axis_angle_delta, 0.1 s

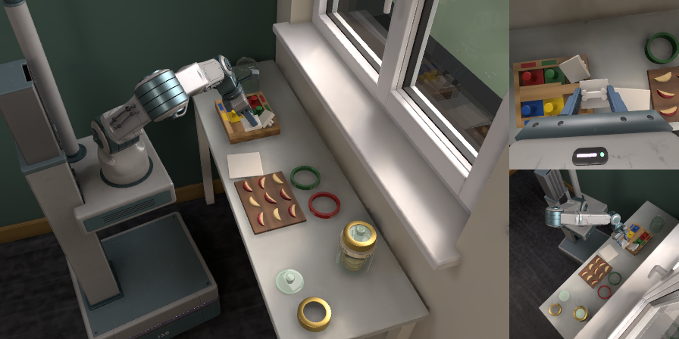R 477 -53 113, 45 -10 -89, -20 -98 0, 47. Base. Camera -58 -1118 1079, 32 63 -71, 89 -46 -1

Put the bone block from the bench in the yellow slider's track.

position: -1.1 4.2 -0.7; rotation: 0.13 -0.41 0.90 1.7; gripper: 4.1
base: 0.0 0.0 0.0
